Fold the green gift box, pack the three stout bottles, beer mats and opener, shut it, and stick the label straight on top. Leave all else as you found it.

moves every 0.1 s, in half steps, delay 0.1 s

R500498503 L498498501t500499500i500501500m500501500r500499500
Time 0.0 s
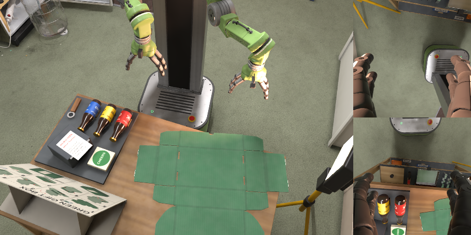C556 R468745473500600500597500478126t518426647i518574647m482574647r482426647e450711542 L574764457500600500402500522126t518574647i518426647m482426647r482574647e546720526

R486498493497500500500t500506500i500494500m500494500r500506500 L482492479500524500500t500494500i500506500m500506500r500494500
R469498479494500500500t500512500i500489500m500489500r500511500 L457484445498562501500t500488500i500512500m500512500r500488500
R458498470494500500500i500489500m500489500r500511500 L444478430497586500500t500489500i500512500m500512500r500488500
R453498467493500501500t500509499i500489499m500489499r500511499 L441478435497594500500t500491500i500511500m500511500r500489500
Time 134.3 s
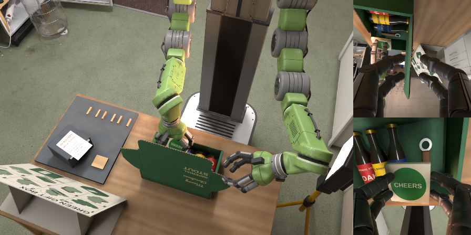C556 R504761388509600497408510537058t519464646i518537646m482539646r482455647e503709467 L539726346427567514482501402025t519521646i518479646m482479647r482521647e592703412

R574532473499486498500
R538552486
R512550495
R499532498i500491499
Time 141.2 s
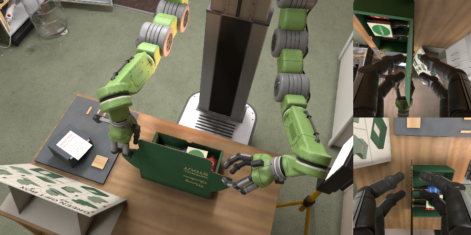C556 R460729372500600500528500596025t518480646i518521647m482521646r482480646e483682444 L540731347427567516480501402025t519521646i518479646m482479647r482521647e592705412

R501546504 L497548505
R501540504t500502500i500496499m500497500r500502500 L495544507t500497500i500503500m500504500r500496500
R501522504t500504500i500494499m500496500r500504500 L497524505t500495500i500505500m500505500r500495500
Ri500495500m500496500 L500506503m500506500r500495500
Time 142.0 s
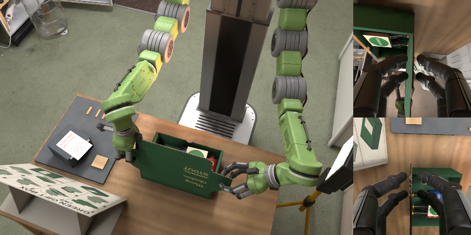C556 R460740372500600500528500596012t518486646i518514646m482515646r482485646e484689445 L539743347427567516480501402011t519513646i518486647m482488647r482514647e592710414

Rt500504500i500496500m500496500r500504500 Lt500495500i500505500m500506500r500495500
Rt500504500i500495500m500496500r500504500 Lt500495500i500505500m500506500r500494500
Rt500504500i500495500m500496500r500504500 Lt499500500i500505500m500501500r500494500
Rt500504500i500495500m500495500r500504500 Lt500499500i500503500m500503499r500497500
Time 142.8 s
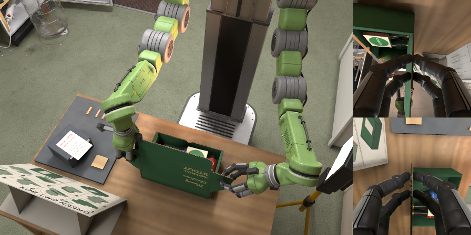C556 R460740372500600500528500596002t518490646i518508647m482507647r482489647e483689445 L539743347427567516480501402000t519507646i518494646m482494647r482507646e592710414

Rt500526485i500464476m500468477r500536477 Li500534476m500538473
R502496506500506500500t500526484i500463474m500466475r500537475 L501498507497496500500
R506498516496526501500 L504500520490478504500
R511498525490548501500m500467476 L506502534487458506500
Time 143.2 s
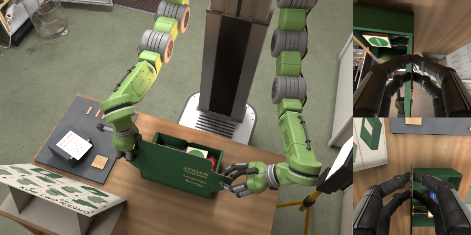C556 R460740372500600500532500595000t519493646i518506646m482505645r482492646e484691447 L539743347427567512483499401000t519506645i518494646m482494646r482506646e592715419

R515498532487556501500r500535476 L506502543488448508500
R515498529487558501500 L501504541492444509500
R515500524489560499500 L497504537492444509500
R517502520490560498500 L495506534494446511500
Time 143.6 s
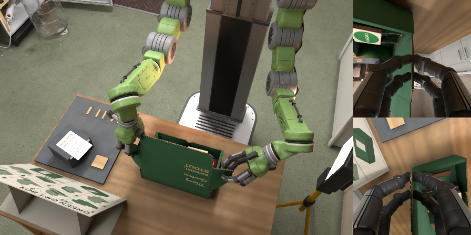C556 R463741378497600491567508573000t518493646i518505646m482505645r482493646e487702455 L539743354425563478522492403000t519506646i518494645m482494646r482506646e594731444

R518502521490560495500 L492508533494446511500
R521502521489558494500 L489508533495446512500
R521504521486558493500 L488510532493446514500
R521506518486558493500 L487510530492444515500
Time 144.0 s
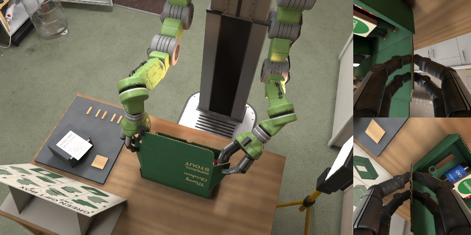C556 R467742382495599485592510537000t518493646i518505646m482505645r482493646e490710461 L538745360436556447559491420000t519507646i518494645m482494647r482506646e594738466

R522506516485558492500 L485512529492444518500
R523506514482556492500 L485514526492446518500
R525508513481556490500 L484514524490450519500
R525510513478554490500 L486516523487454522500i500532478
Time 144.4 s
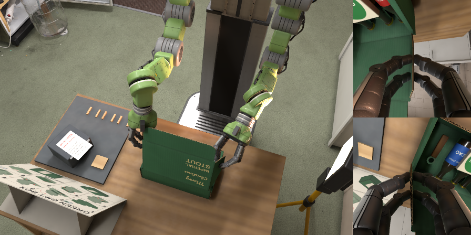C556 R471743385492597476600507494000t518493645i518505646m482505645r482493646e494719467 L535746365457546422586495449000t518507646i518495645m482493647r482506646e598740480

R523512514477548491500 L489518520484462522500
R520516517475538495500 L493520519482470519500
R514520522471520504500 L502522517475484517500
R511526528468504509500 L507526515469496513500
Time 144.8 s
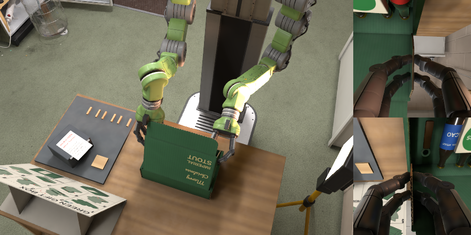C556 R475745387488593465593499464000t518493645i518505646m482505645r482493646e497726474 L534749369472533410596501471000t518507646i518495645m482493647r482505646e602741483

R508530527466498513500 L509528513468502512500
R507532526468496515500 L509528513468502512500
R505534524468496515500 L509528511468502509500
R506530522471496512500 L506526510471504509500
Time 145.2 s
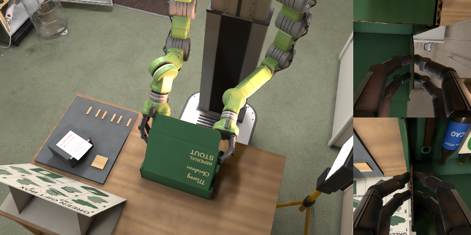C556 R477750392481581445593498464000t518493645i518505646m482506645r482493646e501737492 L535755373470510405595502470000t518507646i518495645m482493647r482505646e607743488

R505520514481498509500 L502514506482502507500
hold
R500504503
L500496500498500501500
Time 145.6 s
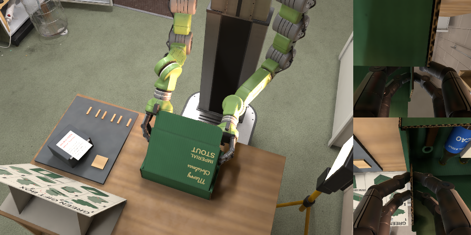C556 R478754394477572434594499466000t518493645i518506646m482506645r482493646e504741505 L536758374468497405595501468000t519507646i518495645m482493647r482506646e608744489

hold
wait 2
Rt500524485i500465476m500467477r500533478
R500500503500500500500t500512494i500482491m500483491r500517491
Rt500499500i500499500m500499500r500501500
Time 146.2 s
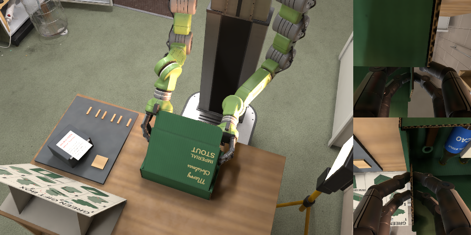C556 R477754394477572434594499466000t518493645i518506646m482506645r482493646e504741505 L536758374468497405595501468000t519507646i518495645m482493647r482506646e608744489

R500498503500500500500i500501500m500501500r500499500
R500496506t500499500i500502500m500501500r500499500 Li500532479m500539472
R503486513t500499499i500502499m500501499r500499499
R508472525500500500500t500501499i500500499m500499499r500500499
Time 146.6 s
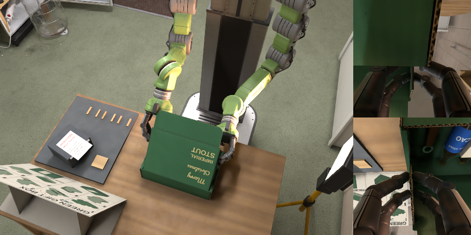C556 R477754395477572435594499466001t518490646i518507646m482509647r482491646e504741504 L536758374468497405595501468000t519507646i518495645m482493647r482506646e607744489

R513450545501500502500t500495499i500507500m500505499r500494500
R506436559504496505500t500487501i500513501m500513500r500488501
R466438559512482514500t500482501i500518501m500522500r500483501 L501498502
R426450546521468521500t500481501i500520501m500522500r500481501
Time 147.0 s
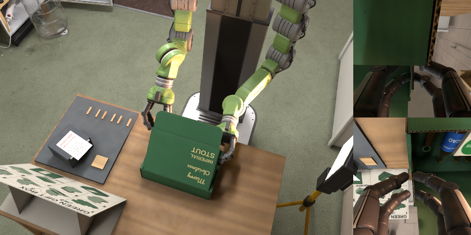C556 R478742405477573435595502469017t518482646i518515646m482516646r482484646e504739508 L536758374468497405595501468000t518507646i518495645m482493647r482506646e607744489

R432454519526456527500t500482500i500520500m500520500r500480500
R459454493529450530500t500486500i500517500m500514500r500483500
R477452477530446532500
R486452472531444529500
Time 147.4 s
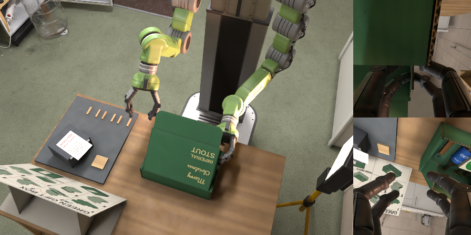C556 R466733407482580443597525504060t518461646i518537647m482538646r482463647e498731495 L536758374468497405595501468000t518507646i518495645m482493647r482506646e607744489

R488452471531444529500
R492452470529444530500
R515460463526442527500
R540470455525440523500
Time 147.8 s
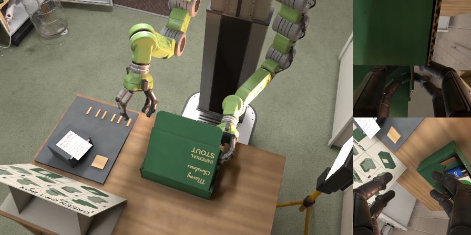C556 R464723401485588455578538549065t518459647i518541647m482541646r482459647e494717481 L536758374468497405595501468000t518507646i518495645m482493647r482506646e607744489

R553474448527438522500
R559476449526440520500 Li499532480m499539471
R577486451515456514500
R599496456507474508500
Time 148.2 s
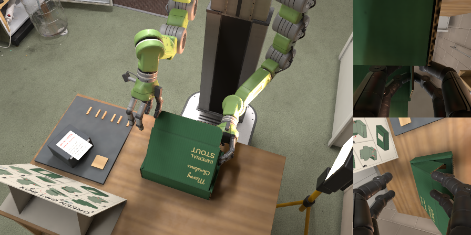C556 R476718390489594467542535584065t518459647i518541647m482541646r482459647e497705470 L536758374468497405595501468000t518507646i518494645m482493647r482506646e608744489

R609504461502484506500
R609506466498490504500
R593514488497494503500
R570524513494498502500e528524523
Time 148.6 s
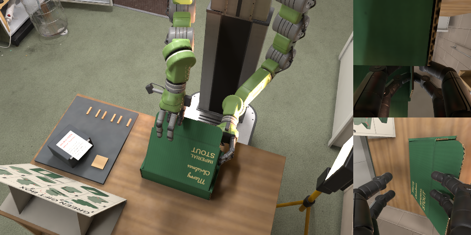C556 R499720382488594468531535588065t518459647i518541647m482541646r482459647e507705466 L536758374468497405595501468000t518507646i518494645m482493647r482506646e608744489

R544532536489500502500
R525538547484500503500
R516550542481500506500
R511560531478500508500m500502501
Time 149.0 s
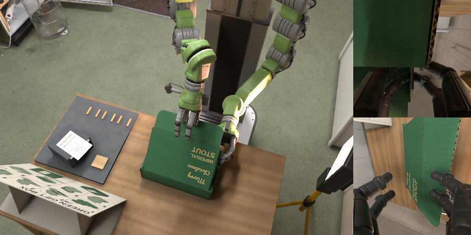C556 R508726388485590459530544585063t518459647i518538646m482538646r482459647e510716479 L536759375468497405595501468000t519507646i518494645m482493646r482506646e608744489

R502568511478500508500i500504500m500504501
R496566495481500506500i500505501m500505501
R496544493489500502500i500507501m500507501
R497520497496500501500i500507501m500507501
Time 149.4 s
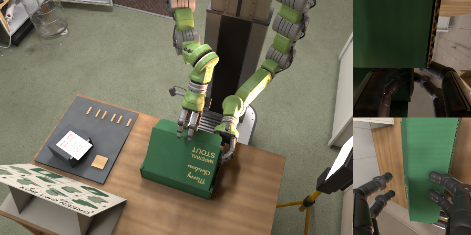C556 R508737390482583447527556578062t518459647i518537646m482537646r482459647e509726487 L536759374468497405595501468000t519507646i518494645m482493647r482506646e607744489

Ri500507501m500502500
Ri500507501m500499500
Lt500481489i499525485m499531480r499472482
Rm500498500 Lt500493497i500509496m500512495r500490495
L498496501t500501500i500499500m500499500r500501500
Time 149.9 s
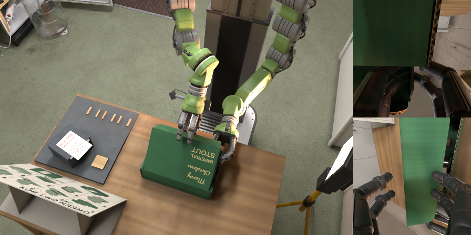C556 R508739389481582446527557577068t518459647i518543647m482542647r482459647e509727488 L536758374468497405595501468000t519507646i518494645m482493647r482506646e607744489

Ri500502500 Lt500501500r500501500
Ri500501500 L498498504498502501500t500501500i500498500m500499500r500501500
L504500520t500501500i500498500m500498500r500501500
Ri500499500 L512502538t500505499i500494500m500493499r500506499
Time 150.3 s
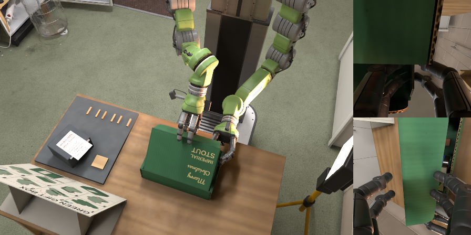C556 R508739389481582446527557577069t518459647i518545647m482541647r482459647e509727488 L536758375468496405595501468002t519510646i518492646m482491647r482509647e608744489

Ri500498500 L526502560504498499500t500506499r500507499
L539498567509494498500t500505500i500495501m500495500r500507499
Ri500497499 L555490539519484494500t500501501i500497501r500503500
Ri500496499 L566484503532476491500
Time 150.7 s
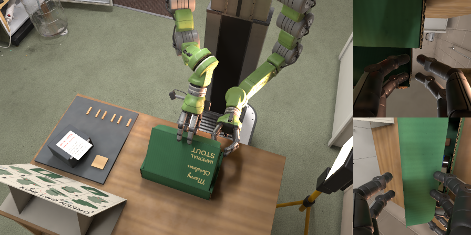C556 R508739389481582446527557577069t518459647i518544647m482540647r482459647e509727488 L542758386471502404596502471013t519516646i518487646m482485646r482516646e619741496

Rm500501500 L563480485540474489500
Ri500499500 L540472476545488490500i500499500
L518462469547500493500
L505450464550508496500
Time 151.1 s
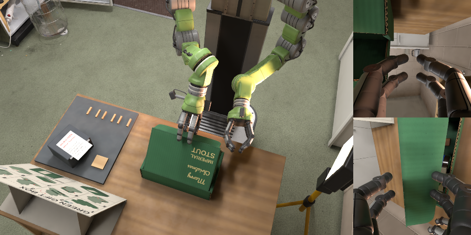C556 R508739389481582446527557577066t518459647i518541646m482541646r482459647e509727488 L554754384484528405599502484013t519515647i518486647m482485647r482516646e617739498

Ri500500501 L498446462554512498500
L492442457558516500500
Rm500501500 L473444441561522500500
L453450424562526499500
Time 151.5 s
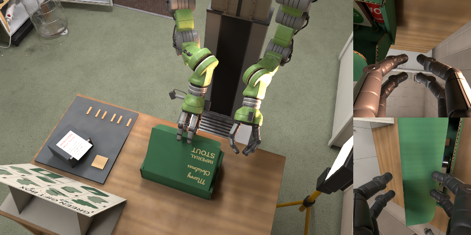C556 R508739389481582446527557577066t518459647i518541646m482541647r482459647e509727488 L553743374476565428597509476013t519515647i518485647m482485647r482516646e596738475

L444454421560526498500
L443458428556526497500
L434470449550522496500
Rm500499500 L413494488542514493500
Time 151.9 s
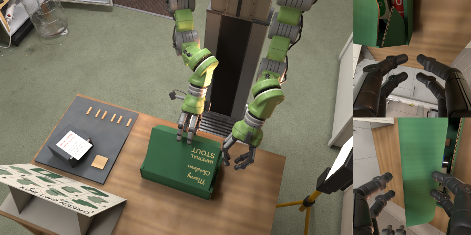C556 R508739389481582446527557577066t518459647i518541647m482542646r482459647e509727488 L543736360467586462592520465013t519515647i518485647m482485647r482516646e585724445

L403520526532506491500
L432530543
L469528543504500499500
L491518526
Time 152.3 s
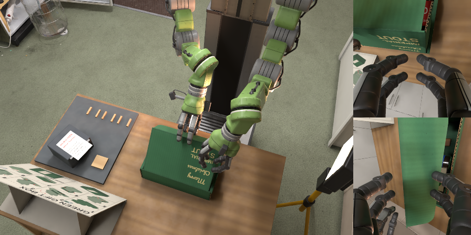C556 R508739389481582446527557578066t518459647i518541647m482541646r482459647e509727489 L525739363470594485590524464013t519515647i518485647m482485647r482516646e575714435

Le510464523
Le509460519
Le510460518
L500500503
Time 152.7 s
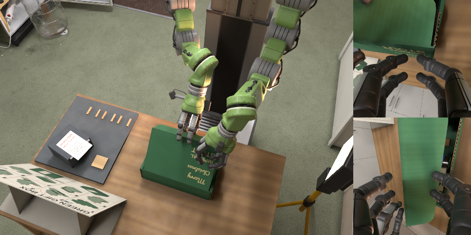C556 R508739389481582446527557578066t518459647i518541647m482541646r482459647e509727489 L524740365469594486590524464013t519515647i518485647m482485647r482516646e575715436

hold
hold
R499510498500500500500 L502504509
R496526495504502499500 L506512516498500501500
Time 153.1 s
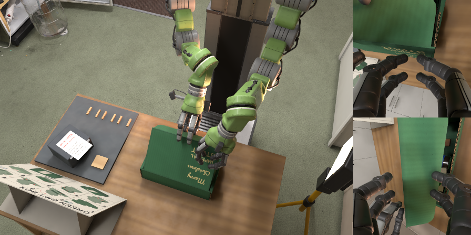C556 R508739389481582446527557578066t518459647i518541647m482541646r482459647e509727489 L524740365469594486590524464013t519515647i518485647m482485647r482516646e576715436

R495538494507502496500 L509516519
R496540495507500496500i500499500 L508520522496500501500
R499542498506500498500 L508524525496500501500t500501500
R500540503504500499500i500497500 L508526525496500501500
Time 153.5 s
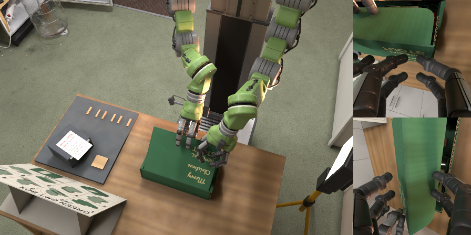C556 R508748388483586452529551581068t518459647i518543647m482543646r482459647e509728487 L526744369468593483590524464013t518514646i518485647m482485647r482516646e578720442

R501534507498500501500 L508526522496498501500
R504524510493500504500m500497500 L507524520496498501500
R505518514490500504500i500495499 L506522516t501502501
R505512514486500505500m500496500 L505520514498500501500
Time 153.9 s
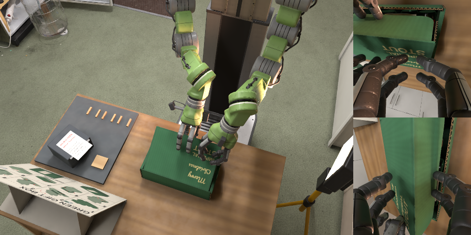C556 R508755390482586452529552581068t518459647i518543647m482543646r482459647e509730490 L527748373467592480590524463013t517514646i518485647m482485647r482516646e580724447

R502506511 L504514510498500501500t502502501
Ri500495500m500495500 L504510507
R500498500 Lt502502501
hold
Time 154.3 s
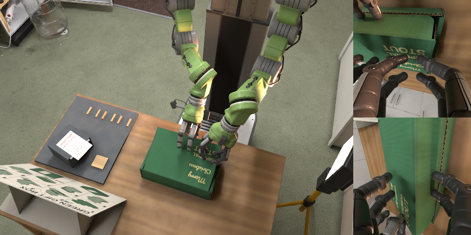C556 R509756392481582447528557577066t518459647i518541646m482542646r482459647e508733496 L528751374467592479590524463013t518514646i518485647m482485647r482516646e582726449

hold
R504494510m500496500 L502508506500500500500t501503501
R508490522 L504516510498498501500
R504480531i500499500m500499500 L503526513496498501500
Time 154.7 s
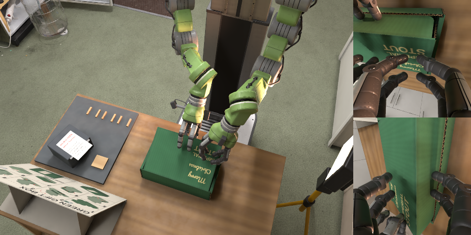C556 R509756393481582447528557577064t518459647i518539646m482539646r482459647e508733498 L528752375467592479590524463013t519514646i518485647m482485647r482516646e582727451

R496466535498500501500i500502500m500502500 L505532514496500501500
R478460535 L506532513496500501500
R459462533 L505536512496500501500
R438468530 L502532509496500501500
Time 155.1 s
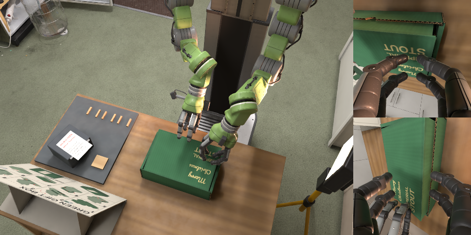C556 R508750399480582446528558577064t518459647i518539646m482540646r482459647e507732501 L529757377466591476590524463013t519515646i518485647m482485647r482516646e584730454

R423474527i500501500 L504532507497498503500t500503501
R440482520500500500500 L502524506
R474492510
hold
